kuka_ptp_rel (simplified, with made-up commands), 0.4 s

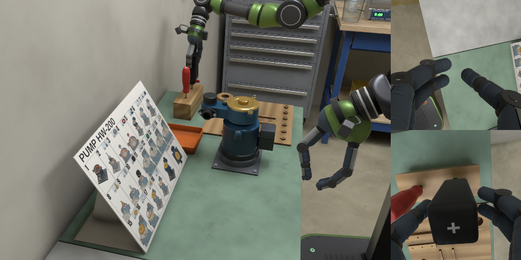R joints 22 42 53 41 -96 83, 699 -394 179, 10 -2 -99, -22 -97 0, 54, tips 0 -36 145, 12 35 147, -12 35 147. L joints 50 -6 138 43 -92 115, 399 456 293, 34 25 -91, 87 -45 20, 13, tips 0 15 145, 12 -14 147, -12 -15 147. Torso joints 723. Base. Camera 590 1042 740, 5 -85 -52, -100 -7 2

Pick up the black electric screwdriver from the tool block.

R: PTP_REL {A1 -0.03, A2 0.31, A3 -3.53, A4 -0.10, A5 2.48, A6 -2.08}
R: GRIP(37.9)
R: SET_thumb({thumb_x 0.0, thumb_y 6.5, thumb_z 0.0})
R: SET_index({index_x 0.0, index_y -6.4, index_z 0.1})
R: SET_middle({middle_x 0.0, middle_y -6.3, middle_z 0.1})
L: GRIP(12.4)
